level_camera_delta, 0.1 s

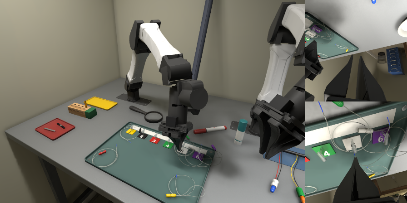R 85 391 434, -7 93 -37, 87 -13 -47, 0. L 265 294 307, -57 81 -14, 21 -2 -98, 14. Camera 422, 0 46 89, 100 1 0

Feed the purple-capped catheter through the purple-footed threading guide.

R502500504500499500500 L500500500
